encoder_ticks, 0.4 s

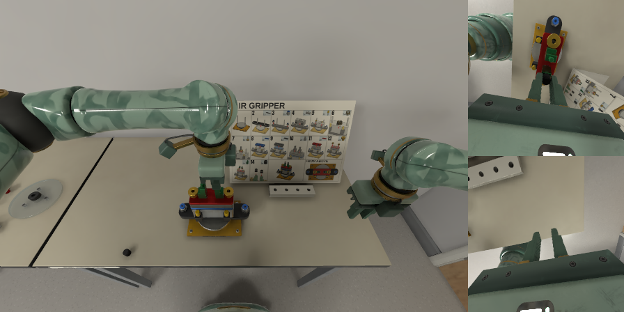R joints 89 75 -102 130 104 -92 83, 338 -321 142, 0 0 -100, 1 -100 0, 23. L joints 92 21 -88 111 123 -113 36, 386 42 218, 1 1 -100, 100 0 1, 16. Torso joints 378. Base. Head 0 48. Camera 131 0 593, 67 0 -74, 0 -100 0
3057,2906,890,3523,3235,998,2992,23,3091,2290,1042,3311,3452,767,2463,16,378,0,0,2048,2048,2594

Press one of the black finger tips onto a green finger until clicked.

3057,2905,891,3522,3236,998,2992,23,3075,2289,1037,3306,3431,773,2456,0,378,0,0,2048,2048,2594
